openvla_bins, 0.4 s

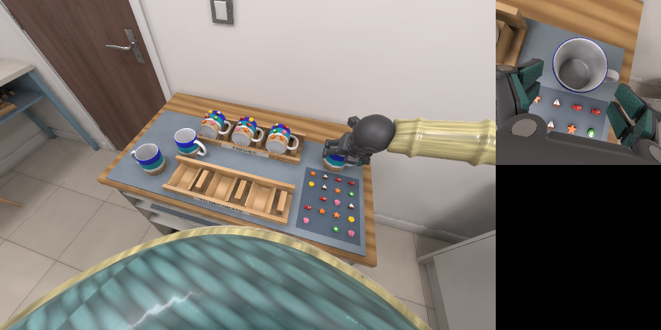R 323 -35 690, 16 16 98, 95 25 -19, 100. Base. Camera 1439, 0 -61 -80

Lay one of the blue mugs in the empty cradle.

130 142 170 153 137 124 227 128 128 128
